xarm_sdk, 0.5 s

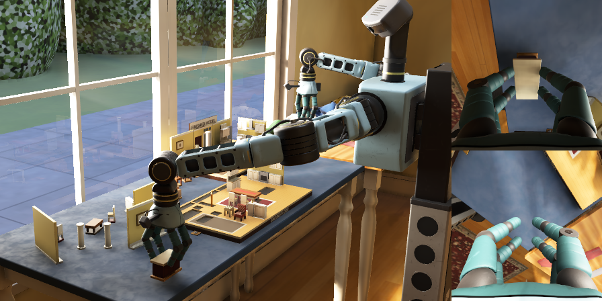R 482 -357 201, 0 0 -100, 73 -69 0, 16, tips 19 -17 131, 19 16 131, -19 16 131, -19 -17 131. L 364 658 49, 0 0 -100, 100 3 0, 34, tips 19 25 130, 19 -25 131, -19 -25 131, -19 26 131. Base. Camera -447 1685 671, 51 -81 -27, -84 -54 1
right.set_servo_cartesian([482.1, -356.7, 201.5, -180.0, 0.1, 46.7])
right.set_gripper_position(126)
right.move_thumb(18.6, -16.7, 131.4)
right.move_index(18.6, 16.0, 131.3)
right.move_middle(-18.6, 16.4, 131.2)
right.move_ring(-18.6, -16.5, 131.2)
left.set_servo_cartesian([364.2, 658.3, 48.7, -179.9, -0.1, 91.5])
left.set_gripper_position(259)
left.move_thumb(18.8, 25.2, 130.4)
left.move_index(18.6, -25.0, 130.9)
left.move_middle(-18.6, -24.7, 131.1)
left.move_ring(-18.6, 25.6, 130.9)
base.move(0.0, 0.0, 0.0)

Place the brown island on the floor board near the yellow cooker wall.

right.set_servo_cartesian([481.8, -357.2, 201.4, -179.9, 0.1, 46.7])
right.set_gripper_position(129)
right.move_thumb(18.6, -16.9, 131.4)
right.move_index(18.6, 16.4, 131.4)
right.move_middle(-18.6, 17.1, 131.4)
right.move_ring(-18.6, -16.3, 131.4)
left.set_servo_cartesian([383.1, 517.4, 86.4, -179.8, -0.1, 52.6])
left.set_gripper_position(145)
left.move_thumb(18.8, 10.3, 126.3)
left.move_index(18.6, -0.1, 121.9)
left.move_middle(-18.6, 0.2, 122.0)
left.move_ring(-18.6, 1.6, 122.9)
